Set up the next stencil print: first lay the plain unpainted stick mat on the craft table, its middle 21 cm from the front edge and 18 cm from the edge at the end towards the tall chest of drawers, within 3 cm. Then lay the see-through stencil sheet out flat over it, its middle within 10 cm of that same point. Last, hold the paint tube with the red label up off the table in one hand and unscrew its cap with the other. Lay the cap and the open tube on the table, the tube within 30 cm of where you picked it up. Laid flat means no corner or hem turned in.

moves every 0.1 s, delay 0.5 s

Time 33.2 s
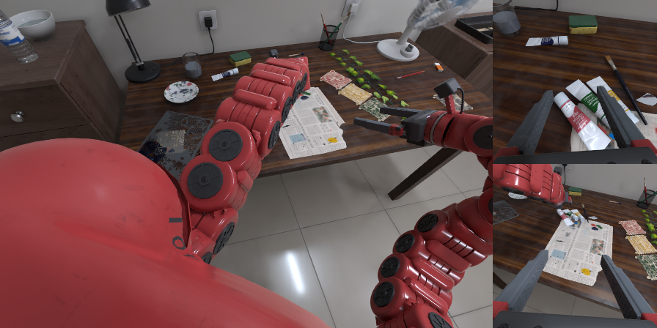C556 R579597354461550577589500545080e595603277 L516637439471565571589492544066e520567350

L496513501500498500497
L494526503500496500497
L494532502500496500500
L496528501
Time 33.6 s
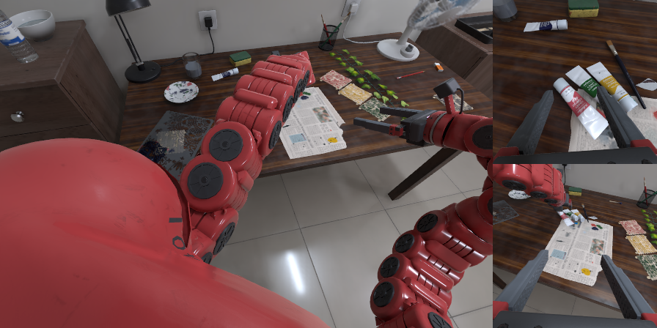C556 R579597354461550577589500545080e595603277 L518638438472568568589493544066e520567350

L498520500
L499516499
hold
L500505499
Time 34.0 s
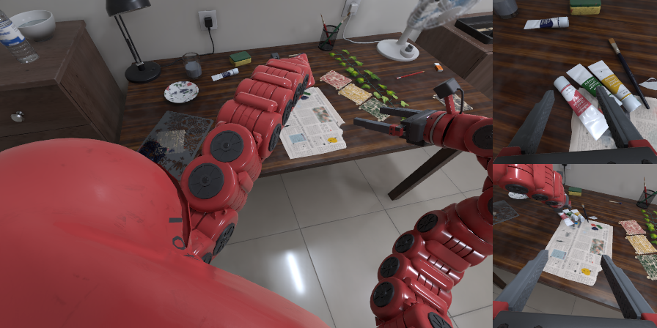C556 R579597354461550577589500545080e595604277 L517643438470569566588493547063e520575351

hold
hold
hold
hold
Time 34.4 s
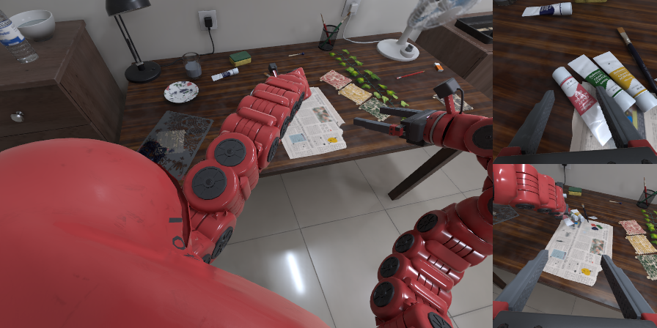C556 R579597354461550577589500545080e595603277 L516650439469568566587493548063e520581351

L495499497500500500492
L492499496500500500482
L489499495
L489498494500500500483
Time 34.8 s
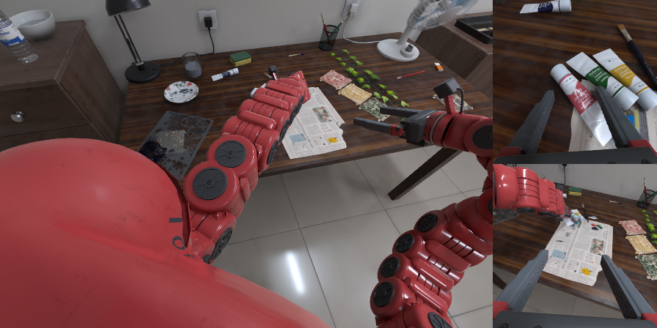C556 R579597354461550577589500545080e595603277 L516651439469568566588493548063e520582351

L489498494
L490499494
L493499495
hold
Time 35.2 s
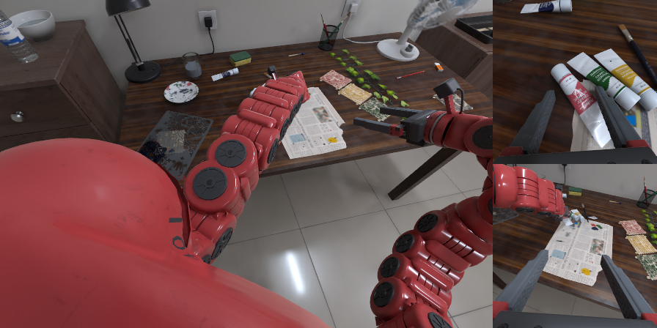C556 R579597354461550577589500545080e595604277 L514651438470568567588493547045e519580351

hold
hold
hold
hold
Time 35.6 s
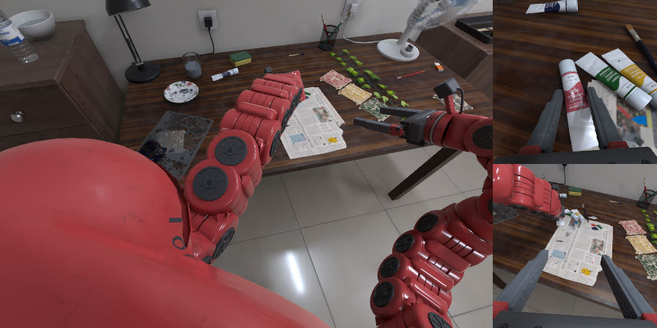C556 R579597354461550577589500545080e595603277 L512651437470568567588493547036e518577351

hold
L498498498
hold
L499498498
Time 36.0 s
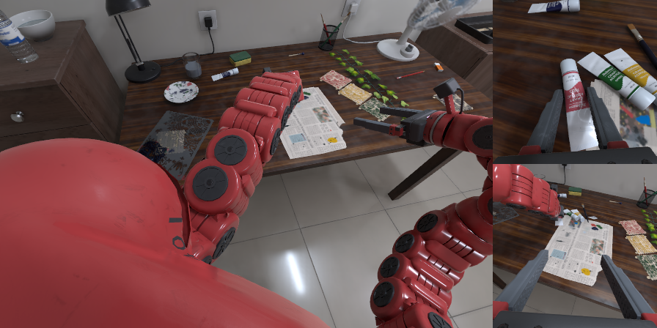C556 R579597354461550577589500545080e595603277 L511651436469568566588493548036e518576351

hold
hold
L498499501
L497499502500500500492
L497499502
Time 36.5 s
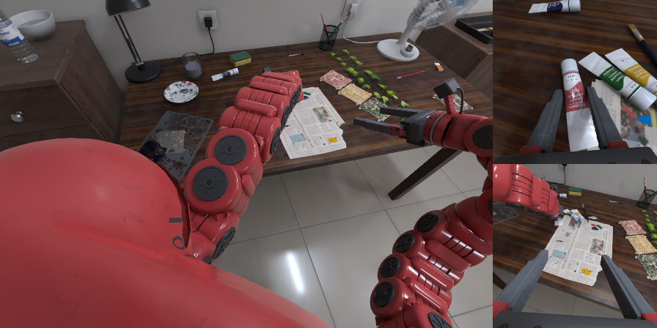C556 R579597354461550577589500545080e595603277 L511651436469568566588493548036e518576351

hold
hold
L499499499500500500492
hold
L499498499
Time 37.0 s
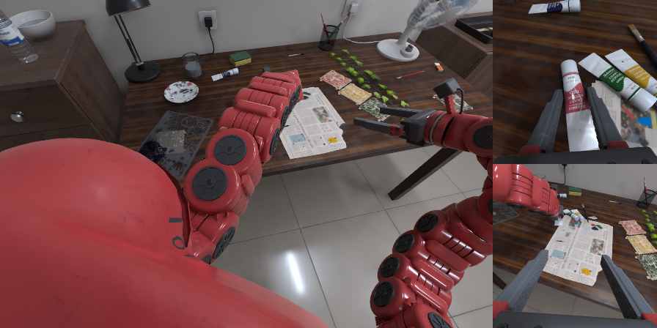C556 R579597354461550577589500545080e595603277 L510651437469568566588493548035e517577352

L499493499
L499487499
L499479499
L499473498
